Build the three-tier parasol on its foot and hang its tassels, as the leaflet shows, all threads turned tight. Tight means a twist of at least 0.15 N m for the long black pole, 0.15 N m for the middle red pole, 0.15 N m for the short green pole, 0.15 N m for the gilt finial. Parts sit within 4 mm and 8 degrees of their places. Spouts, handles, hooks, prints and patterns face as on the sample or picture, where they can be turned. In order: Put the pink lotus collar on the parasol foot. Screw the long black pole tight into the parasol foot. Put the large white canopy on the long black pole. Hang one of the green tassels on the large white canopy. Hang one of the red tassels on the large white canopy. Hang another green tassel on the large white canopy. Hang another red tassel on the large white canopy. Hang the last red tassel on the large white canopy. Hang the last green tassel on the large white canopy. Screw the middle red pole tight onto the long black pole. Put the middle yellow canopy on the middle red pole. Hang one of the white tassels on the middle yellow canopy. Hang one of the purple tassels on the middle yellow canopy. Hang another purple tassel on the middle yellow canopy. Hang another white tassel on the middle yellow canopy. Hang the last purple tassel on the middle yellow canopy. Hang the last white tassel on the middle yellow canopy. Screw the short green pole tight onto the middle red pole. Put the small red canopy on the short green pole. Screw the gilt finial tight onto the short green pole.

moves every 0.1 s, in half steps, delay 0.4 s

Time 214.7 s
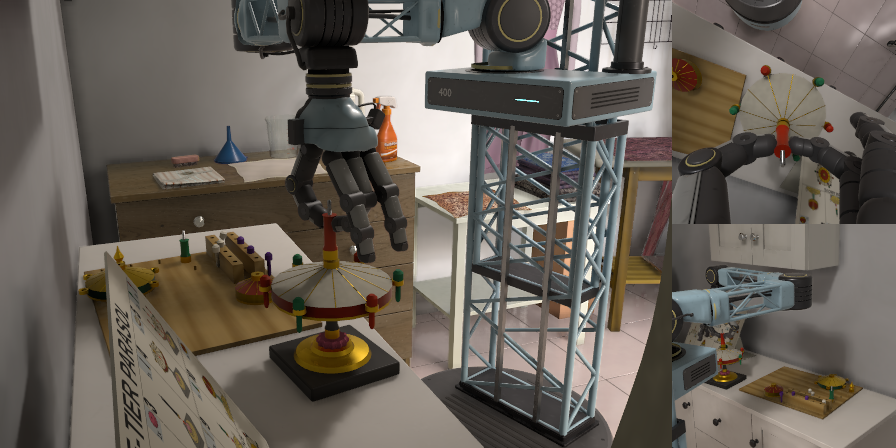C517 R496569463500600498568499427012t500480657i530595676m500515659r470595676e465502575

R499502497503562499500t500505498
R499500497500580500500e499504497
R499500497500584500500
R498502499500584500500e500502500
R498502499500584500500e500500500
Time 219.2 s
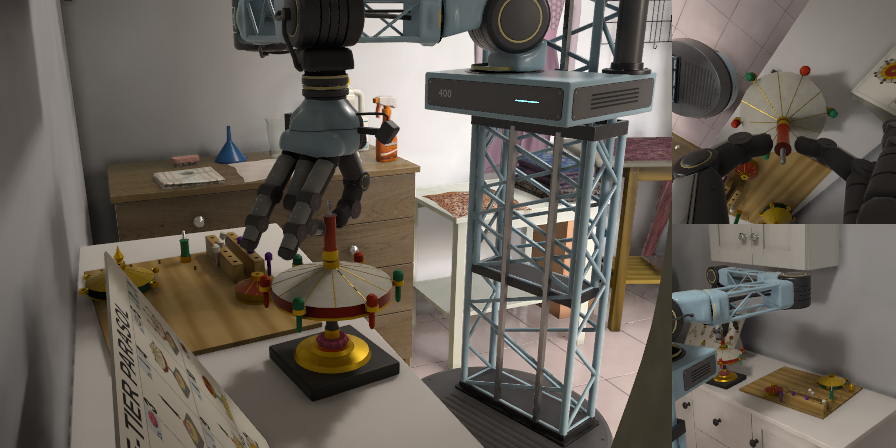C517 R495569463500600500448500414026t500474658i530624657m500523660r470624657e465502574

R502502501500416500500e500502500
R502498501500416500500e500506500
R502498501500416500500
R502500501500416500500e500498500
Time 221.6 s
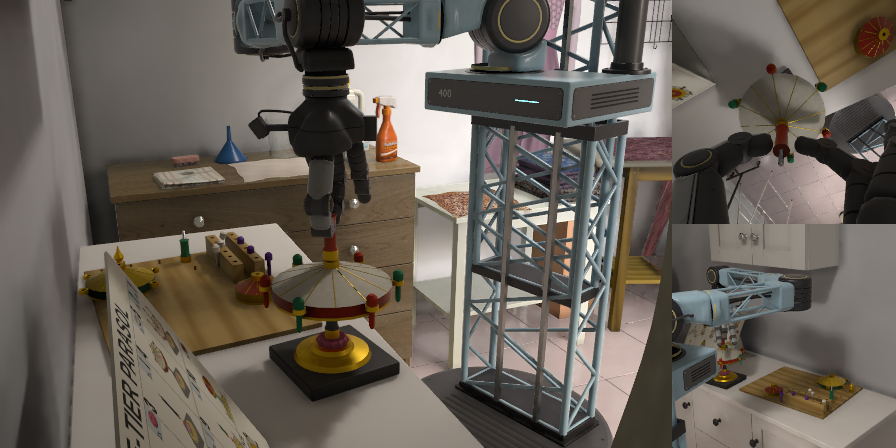C517 R495569463500600500504500600026t500474658i530625657m500523660r470625657e465503575

hold
R496498498t500504500m500497500
R495498497500502500500t500505500m500495500
R495500497500504500500m500495500
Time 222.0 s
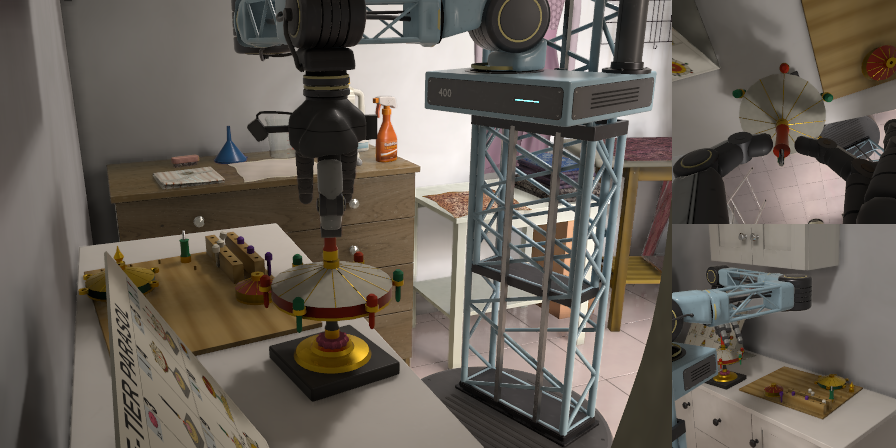C517 R495569463500600500495500600026t500474658i530625657m500523660r470625657e465503575

Rt500504500m500495500
R500500500500504500500t500503500m500495500
R502500501500508500500t500503500m500495500
R502500501500532500500t500499499m500499499e499504502
R500500500500558500500t500501498i500496503m500496497r500498502
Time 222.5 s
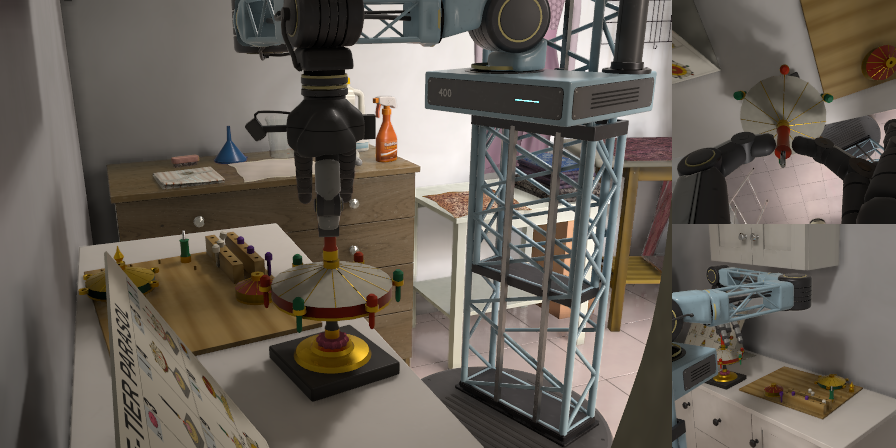C517 R495569463500600500496500600018t500478658i530625657m500519660r470625657e465503575

R500500500501576498500t500503497i500493506m500493496r500493506e499504502
R503498499500582500500i500492506r500492507e498504499
R504500497500584500500t500504498i500492506m500492496r500492507
R502498496500584500500t500504499i500492506r500492506e499498497
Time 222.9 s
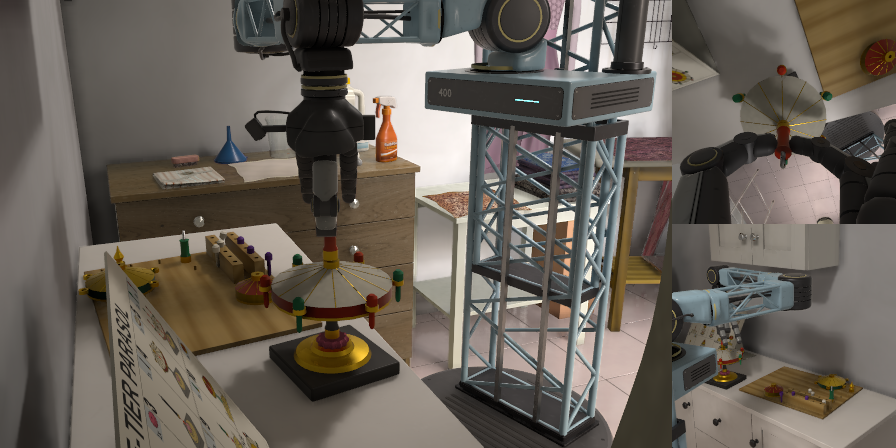C517 R495569463500600500506500600013t500480658i530625657m500516661r470625657e465503575

R502498496500584500500i500492505r500492506
R500500496500584500500i500492505r500493505e499502497
R501498494500584500500i500492505
R501500494501584498500i500493504m500491496e500504496
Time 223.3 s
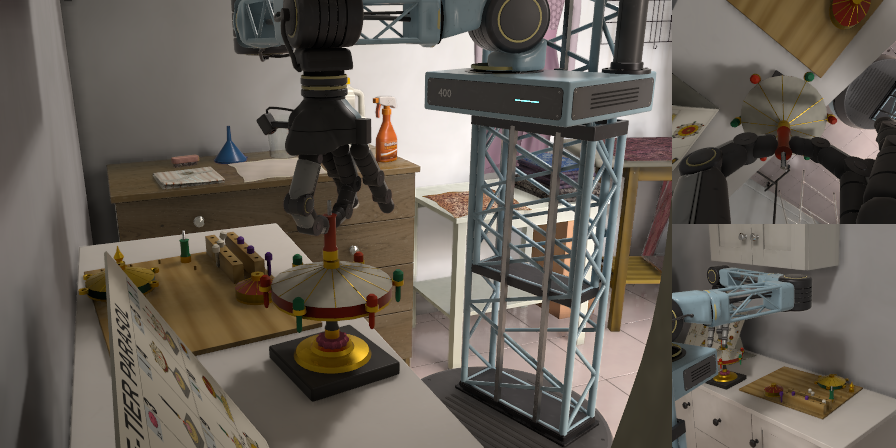C517 R495569463500600500558500582012t500481657i530616663m500516660r470617664e465503575

R499500493500586500500t500502499i500493504e500504496
R499500493500586500500i500493504
R499500493500584500500i500494503e501500494
R497500494501584498500i500494503
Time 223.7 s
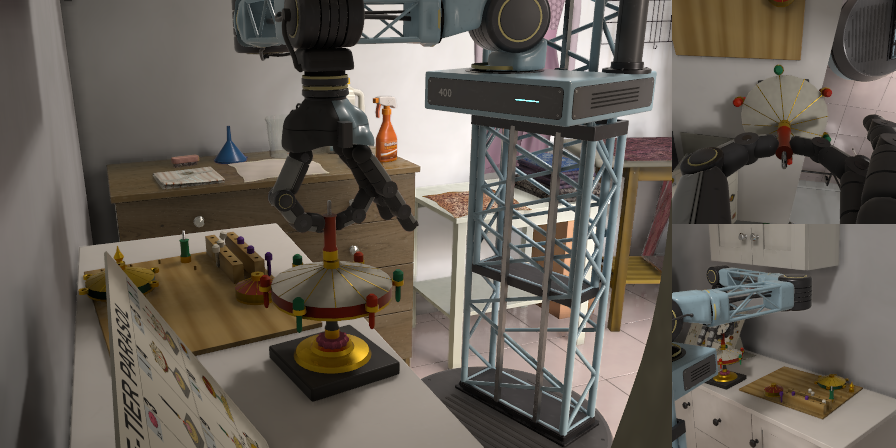C517 R495569463500600500594500535011t500482657i530606670m500516660r470609670e465503575

R497500494501584498500e500504496
R496500495500584500500
R496500495500584500500e499504497
R496500498500586500500
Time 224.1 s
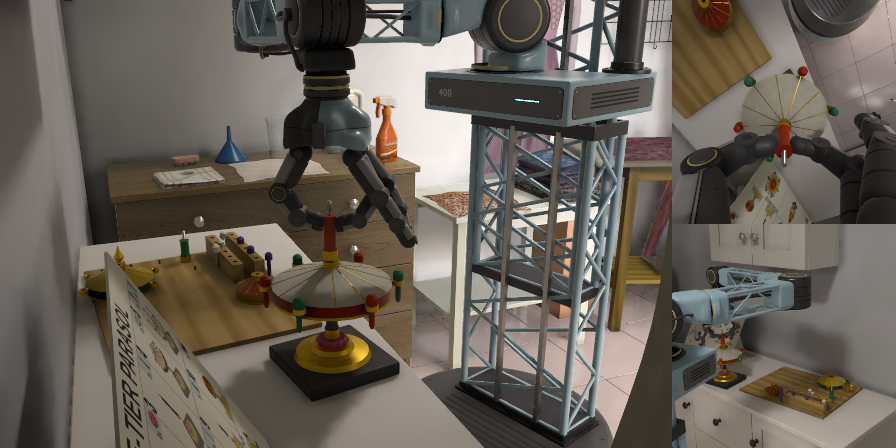C517 R495569463500600500597500476012t500481657i530598674m500516660r470608670e465503575

R496500498500586500500e500500500
R496500498500584500500e500498500
R496500498501584498500e500502500
R496500498501584498500e499504502
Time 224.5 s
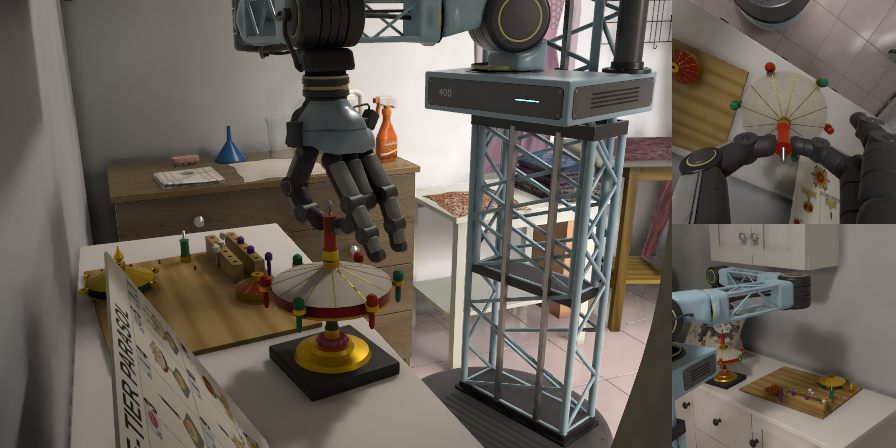C517 R495569462500600500567500426012t500480657i530594676m500515660r470608670e465502574

R498500499500584500500
R498500499500584500500e500500500
R498500499500584500500e500500500
R499500497500584500500e500502500
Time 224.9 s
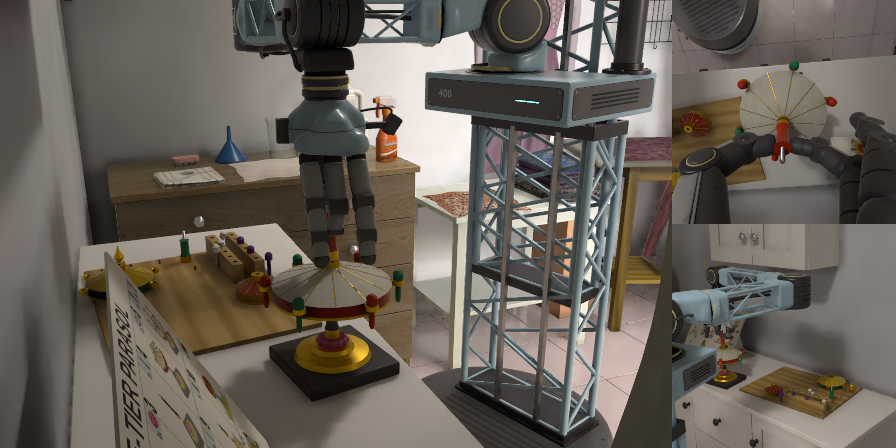C517 R495569462500600500514500401012t500480657i530594676m500515660r470608670e465502574

R499500497500584500500e500496500
R499500497500586500500e500498500
R499500497500586500500m500495497e500498500
R499502497500584500500e500500500
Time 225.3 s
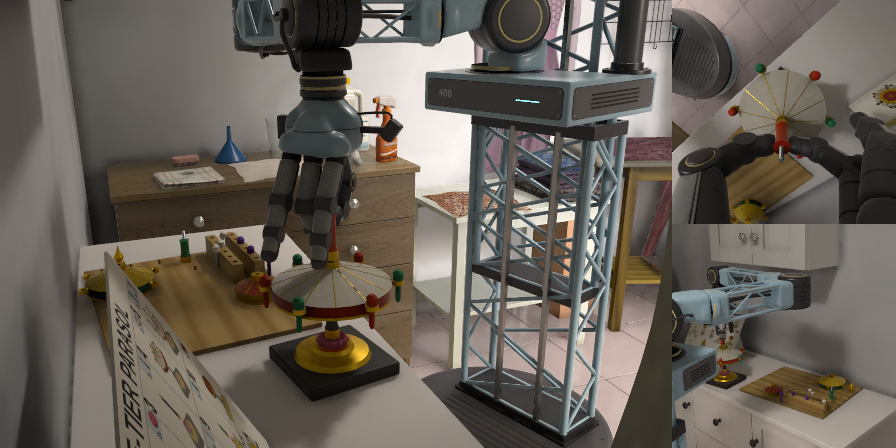C517 R494569463500600500456500410011t500479658i530594676m500513659r470608670e465502574

R498500495500584500500e500500500
R498500495500584500500e500500500
R498500495500584500500e500498500
R497500496501584498500e500498500
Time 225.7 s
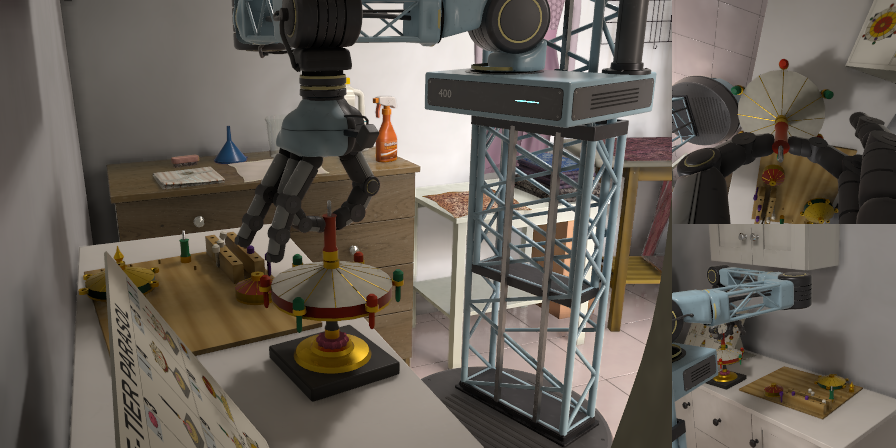C517 R494569463500600500413500451011t500478658i530594676m500513659r470608670e465502575

R497502496501586498500e500498500
R496502495500586500500e500498500
R496500495500584500500e500498500
R496500498500578500500t500506497m500496498
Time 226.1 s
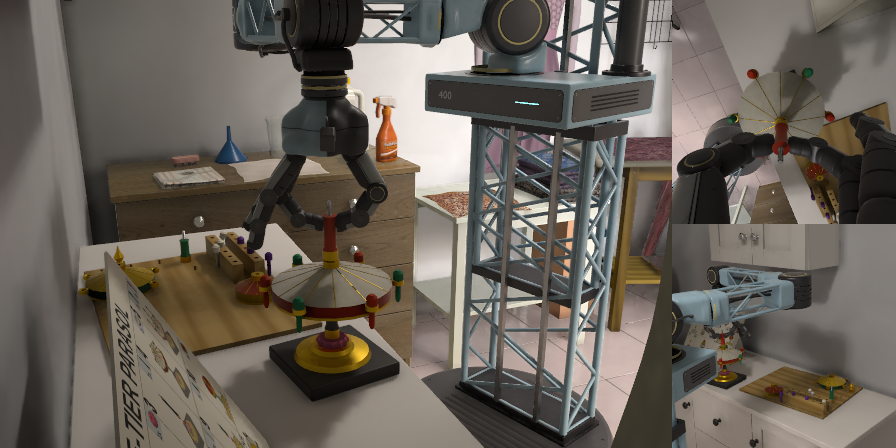C517 R495569463499600500400499508012t500478658i530594676m500513659r470608670e465502575

R498500499501552498500e500500500
hold
hold
hold
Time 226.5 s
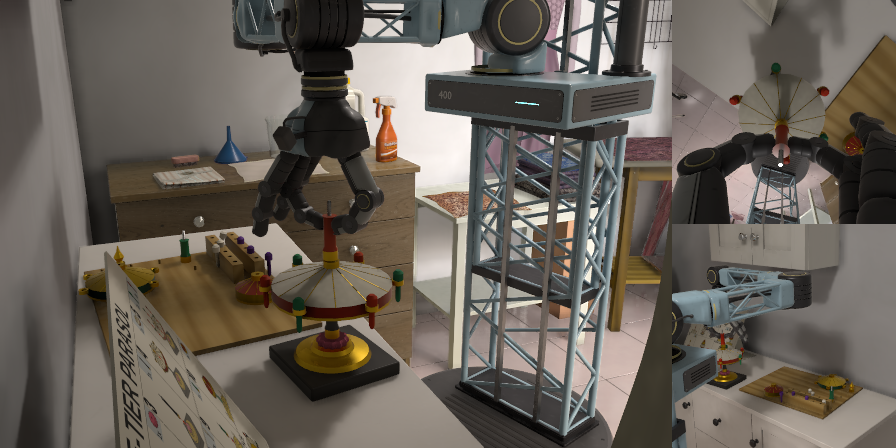C517 R495569463500600500422500563012t500478658i530594676m500513659r470608670e465501575

R498500499500500500500t500505498m500496499
R497500501500496500500t500502500m500499500
R497500501500468500500t500499500m500501500e500500500
R498500499500436500500e500500500
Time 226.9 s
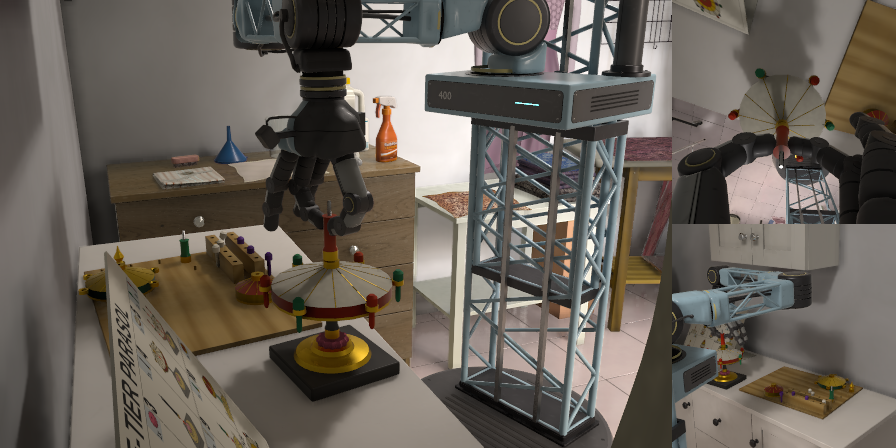C517 R495569463500600500439500579012t500479658i530594676m500514659r470608670e465501575

R498500499500416500500t500499500e500502500
R500500500500412500500t500499500m500501500e500502500
R500498500499414502500t500497499m500503500e500502500
R498500499499414502500t500495499i500510495m500507500r500505496e500502500
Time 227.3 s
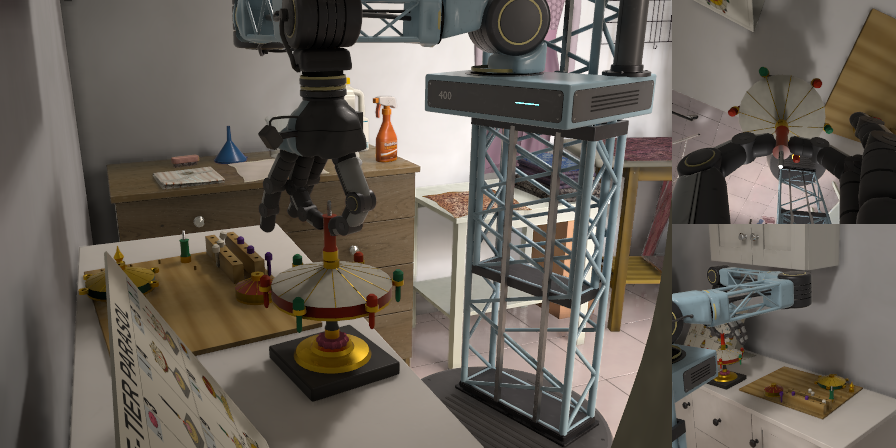C517 R494569463500600500429500570014t500478658i530594676m500515659r470608670e465501575

R500500500500414500500i500519489m500506501r500509493e500504500
R500500500500416500500i500520488m500505501r500510492e500504500
R501498498500416500500t500501500i500518488r500511491e500502500
R501498498500416500500t500502500i500512491r500509493e499506502
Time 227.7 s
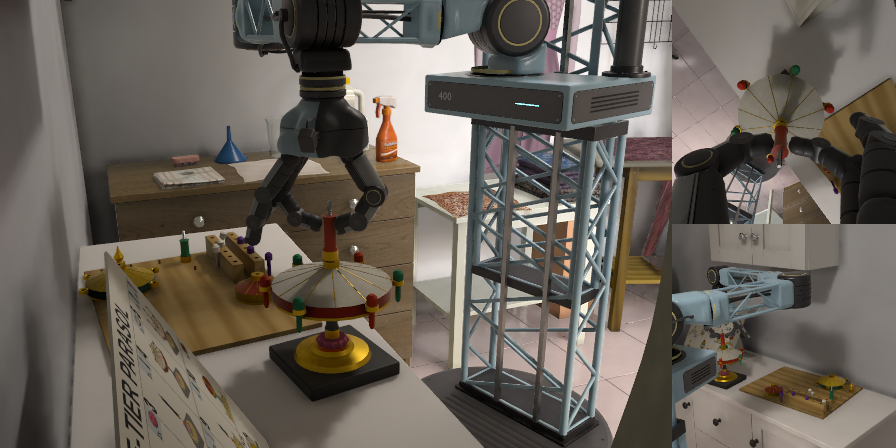C517 R494569462500600500401500517018t500475658i530595676m500517659r470608670e465501574

R501500498500416500500i500508494
R501502498500416500500e500500500
R502502501500416500500i500502498e500506500
R502500501500416500500t500501500e500506500
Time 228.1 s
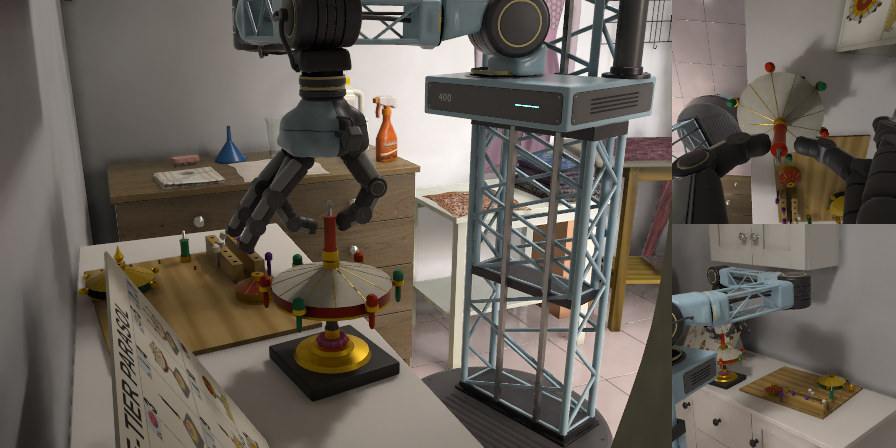C517 R494569462500600500409500458027t500473658i530618662m500522660r470620661e465502574

R500498500499416502500i500501499r500500499e500500500
R503500499499416502500i500503497e500502500
R501500498500416500500r500502498e500502500
R502500501500416500500i500504496e500502500
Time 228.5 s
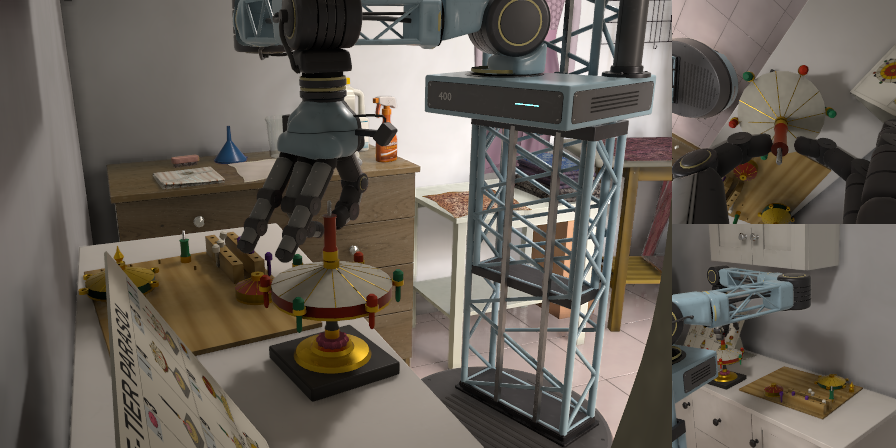C517 R494569462500600500448500414025t500474658i530623659m500523660r470624657e465503574

R500500500500416500500e500502500
R502500501500416500500e500502500
R502500501500416500500e500500500
R502500501500416500500e500500500
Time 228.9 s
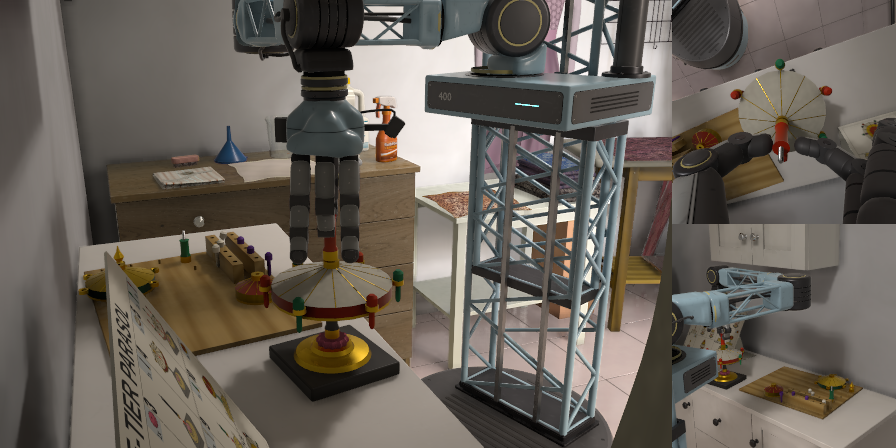C517 R495569462500600500506500400025t500475658i530621660m500523660r470621660e465503574

R501500503500416500500e499506502
R499500502500416500500
R500500500499416502500e500498500
R500500500499416502500e500502500
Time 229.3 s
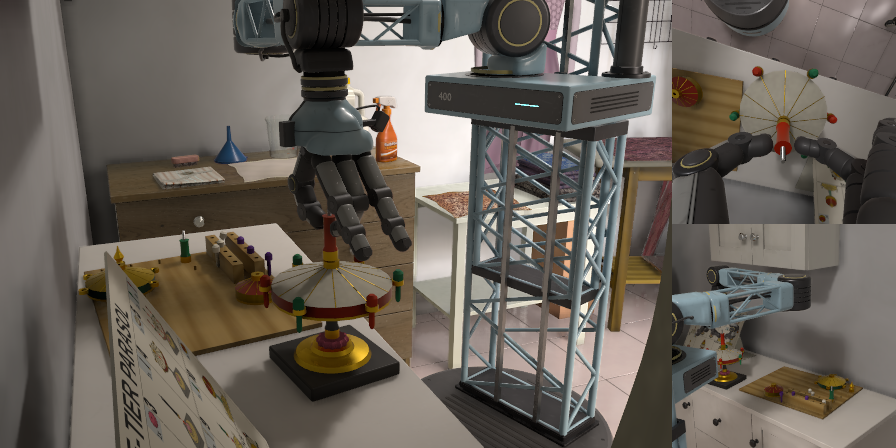C517 R495569462500600500561500421025t500475658i530621660m500523660r470623658e465503574

R502500501500416500500e500506500
R499498502500416500500e500502500
R501498503500416500500e500502500
R499498502499416502500
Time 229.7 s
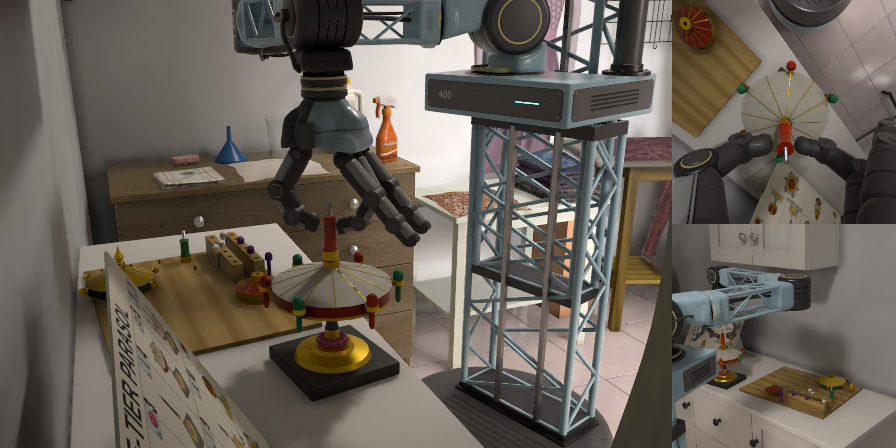C517 R495569462500600500595500469025t500475658i530621660m500523660r470623658e465503574

R499500502499416502500e500498500
R499500502499416502500e500504500
R499502502500416500500e500508500
R499500502500416500500e500502500
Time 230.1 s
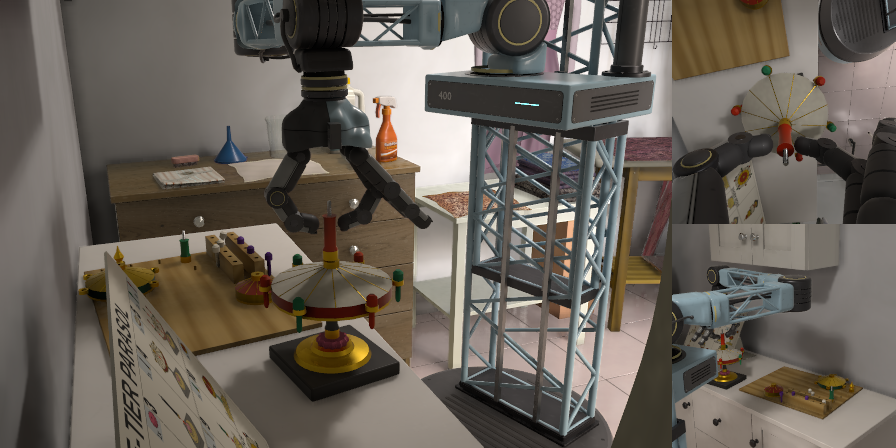C517 R495569463501600500596499528025t500475658i530621660m500523660r470623658e465504574

R499498502500416500500e500500500
R500498500500416500500e500500500
R498500499500418500500e500500500
R500500500499422502500e500498500
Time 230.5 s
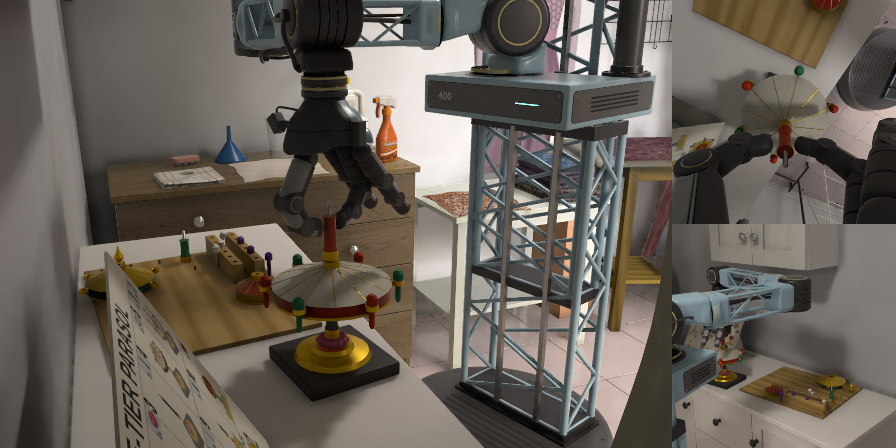C517 R495569463500600500564500577025t500475658i530621660m500523660r470623658e465504575

R500500500499450502500
R500500500500480500500
hold
hold
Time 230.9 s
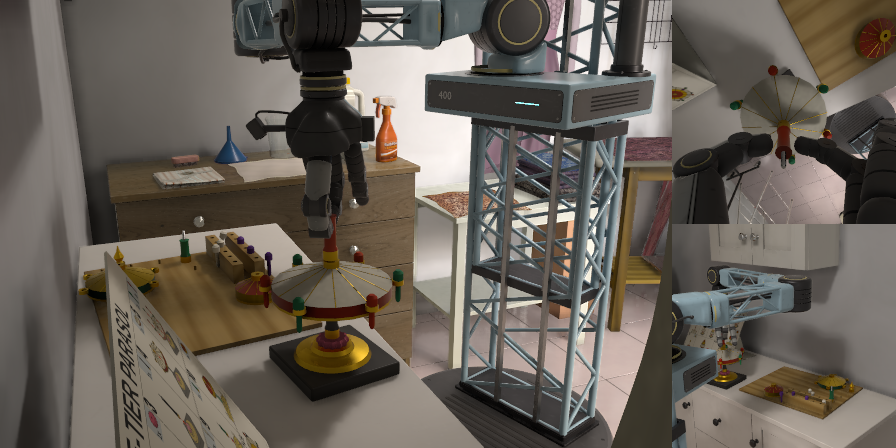C517 R495569463500600500510500599025t500475658i530621660m500523660r470623658e465504575

hold
Rt500503500i500504497m500497500r500502498
R500500500500502500500t500505500m500495500
R499500502500504500500
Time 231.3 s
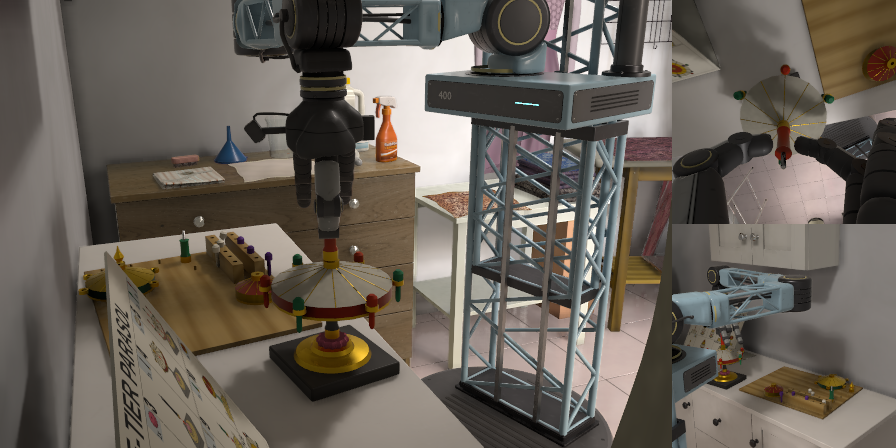C517 R495569463500600500495500600025t500475658i530621660m500523660r470623658e465504575

Rt500504500m500495500r500502498
R500498500500502500500t500503500m500495500
R500498500500508500500t500498500m500495500
R500500500500532500500t500499500m500499500e498506499
R502500501500558500500t500502499i500497503m500496498r500501499
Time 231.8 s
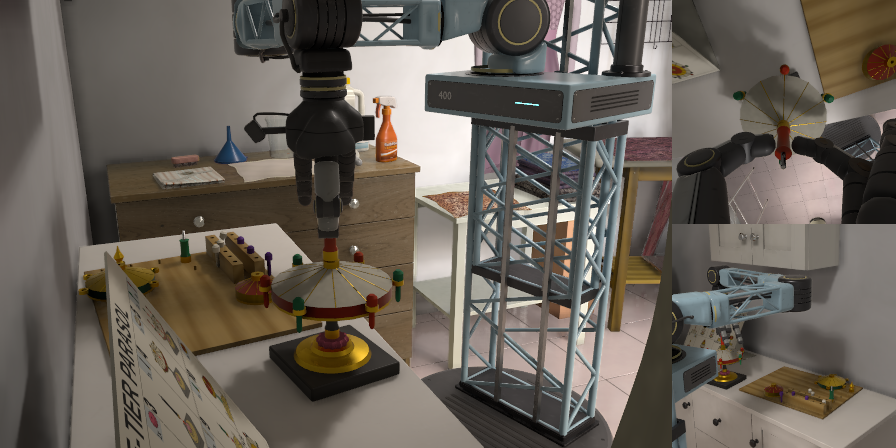C517 R495569463500600500496500600017t500478658i530624657m500519660r470623659e465504575

R503500499500576500500t500504498i500493506m500494496r500497502e499504497
R503500499500582500500t500505497i500493506m500492495r500493506
R502500496500584500500t500505498i500492506m500491496r500492506e499504497
R502498496500584500500i500492506r500494504
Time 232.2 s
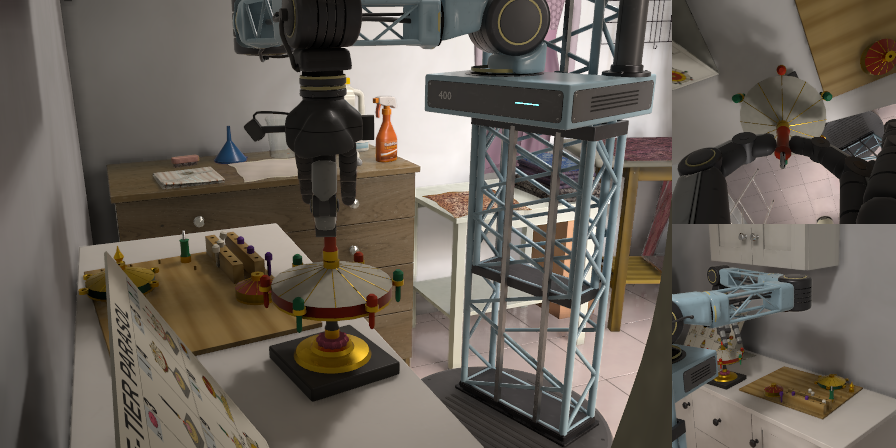C517 R494569463500600500506500600014t500478658i530625657m500516661r470622660e465504575

R503500495500584500500i500492506r500496503e501502494
R503500495500584500500i500492505r500494504
R501500494501586498500i500492505e500504496
R501500494501586498500i500493504r500498501
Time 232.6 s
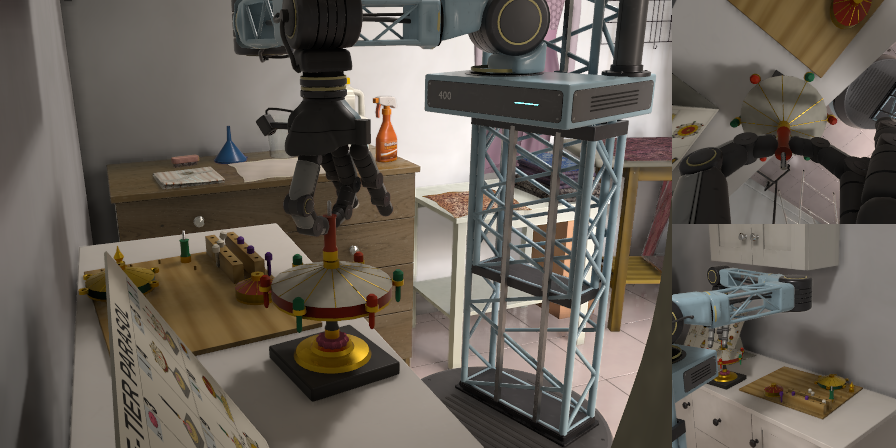C517 R495569463500600500558500582011t500481657i530617663m500516660r470614666e465504575

R499500493500584500500i500492504m500490495r500498501e501504494
R499500493500584500500r500498501
R498500492500584500500i500494503r500496502e501502494
R497500494501584498500i500494503
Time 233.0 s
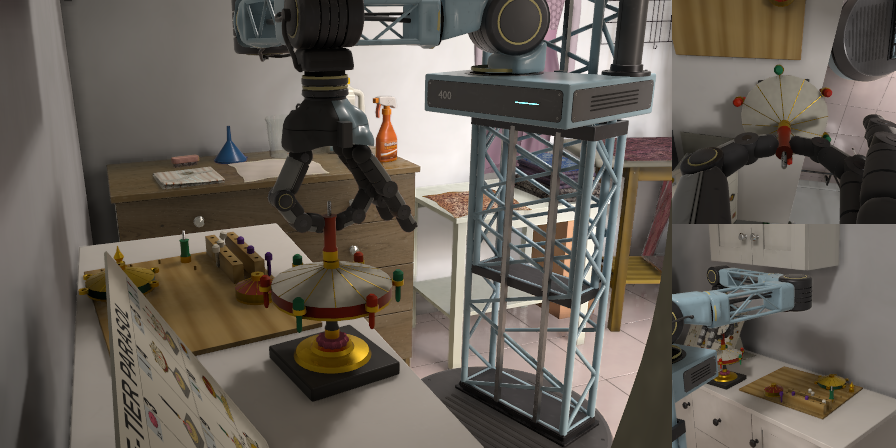C517 R495569463500600500594500535011t500482657i530607670m500516660r470607671e465504575

R497500494501584498500r500496502e501502494
R496500495501586498500
R496500495500586500500i500499500r500496502e500502496
R496500495500586500500
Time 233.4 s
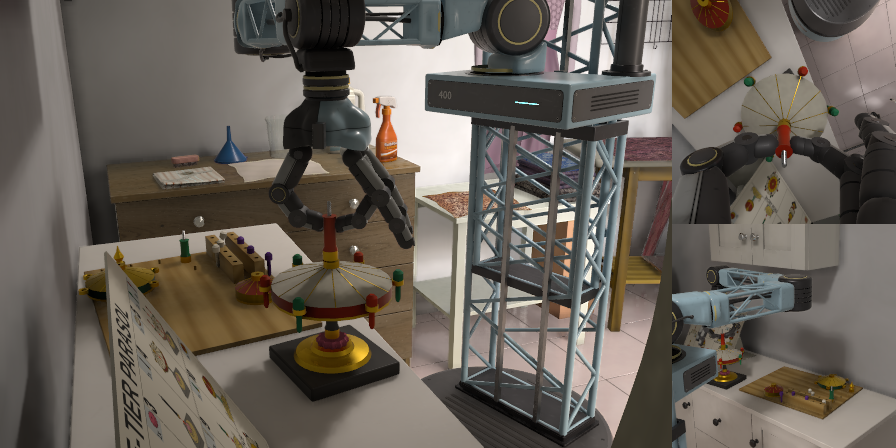C517 R495569463500600499597500477011t500481657i530599674m500516660r470604672e465504575

R497502496501584498500e500502496
R496500498501584498500r500498501e500502496
R496500498501584498500
R496500498500584500500e500500500
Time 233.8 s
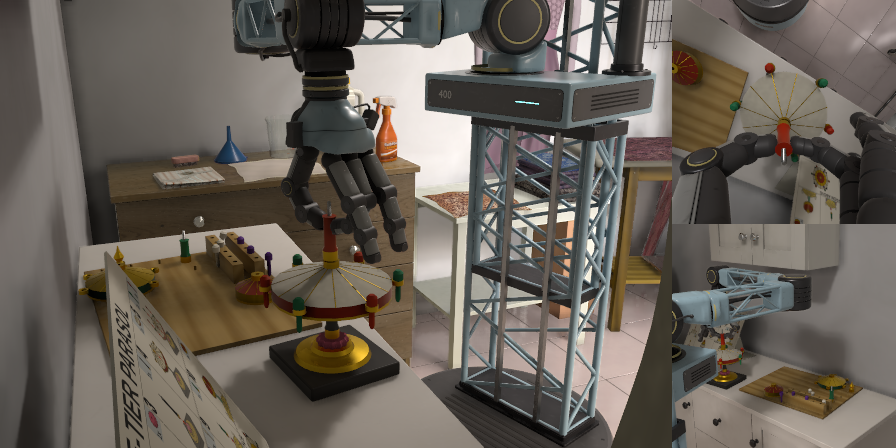C517 R495569462500600499567500426012t500481657i530594677m500516660r470600674e465503574

R498500499500584500500
R501502498500584500500e500500500
R499500497501584498500e500498500
R501502498501584498500e500500500
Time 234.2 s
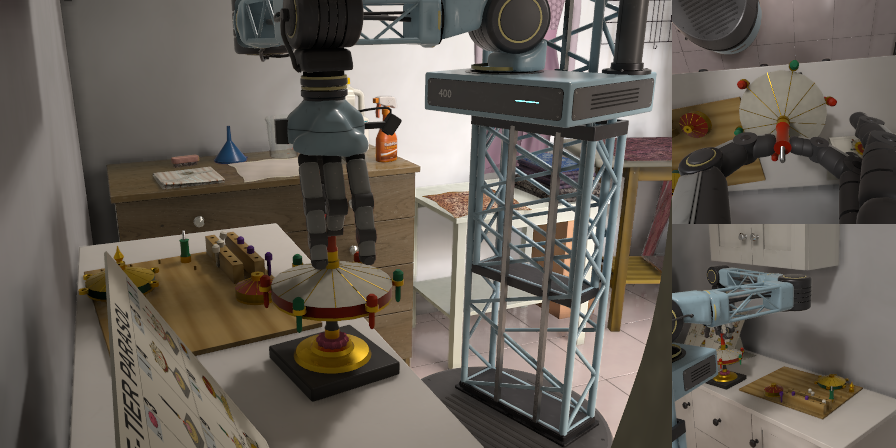C517 R495569462500600500514500401011t500480657i530594676m500514660r470598675e465503574

R501502498500586500500m500494497r500499500e500498500
R502502496500586500500e501500494
R500502496500584500500e502500496
R500502496500584500500r500498500e501502494
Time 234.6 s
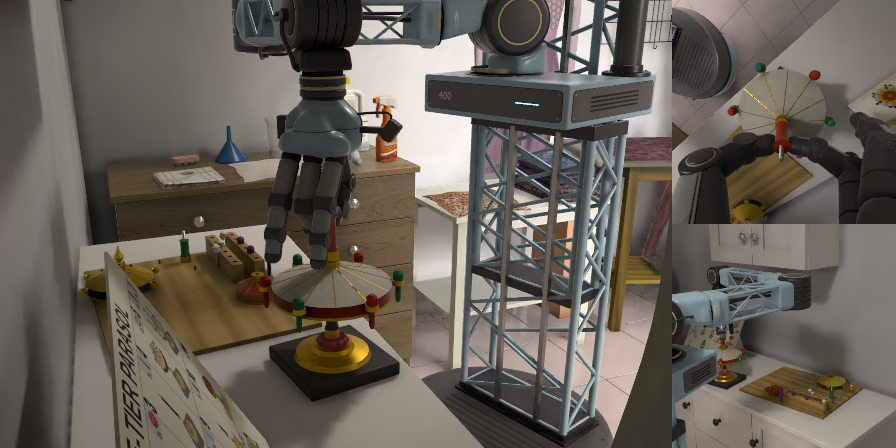C517 R494569463500600500456500410010t500479658i530594676m500513659r470597676e465503575

R498502495500584500500
R499502493501584498500e498498495
R498502495501586498500
R497502494501586498500t500507497m500496498e502500496
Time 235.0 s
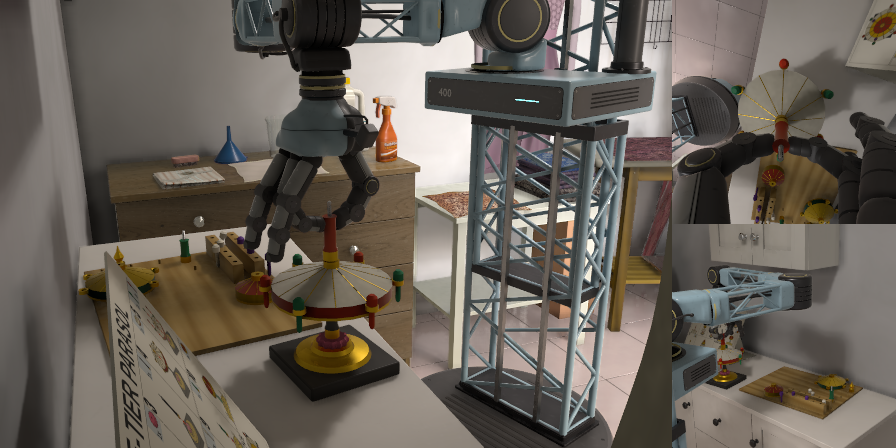C517 R494569463500600500413500451011t500479658i530594676m500512659r470596676e465502575

R497500494500586500500e500498496
R497502496500584500500e501504494
R496500498500584500500
R499504502501580498500e500502500
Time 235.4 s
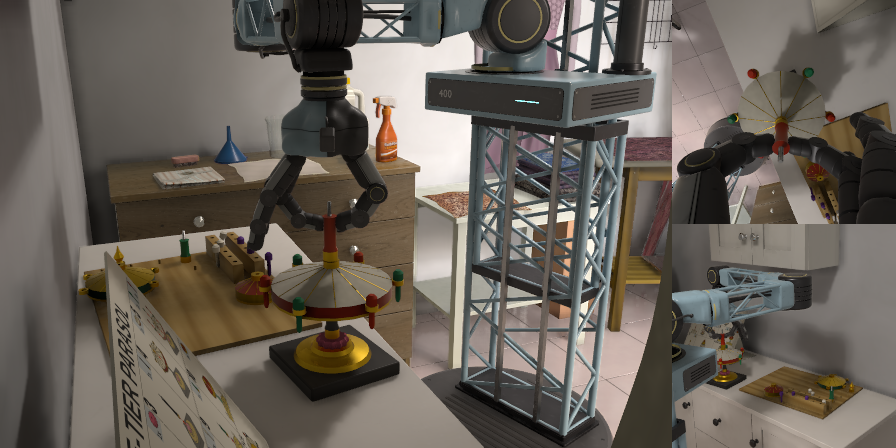C517 R495569463500600500400500508011t500478658i530594676m500513659r470594676e465502575

R497502501501552498500
hold
hold
hold
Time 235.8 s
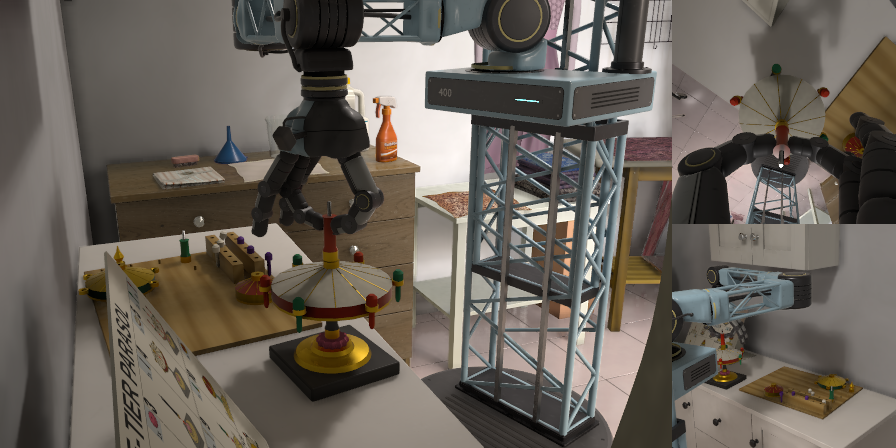C517 R494569463500600500422500563011t500479658i530594676m500514659r470594676e465501575

R500500500500500500500
hold
hold
hold
